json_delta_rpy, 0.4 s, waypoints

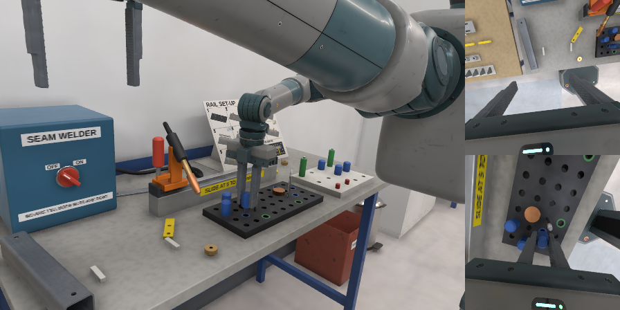R 453 85 64, 0 0 -100, -99 -17 0, 28. L 420 510 398, 0 0 -100, 0 -100 0, 128. Base. Camera -98 726 444, 67 -69 -28, -71 -71 6

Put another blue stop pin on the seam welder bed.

{"right": {"position": {"x": 0.4, "y": -2.0, "z": -9.0}, "grip": 0.14}, "left": {"position": {"x": -0.2, "y": -0.1, "z": 0.1}, "rotation": {"roll": 0.1, "pitch": 0.0, "yaw": 0.0}}}
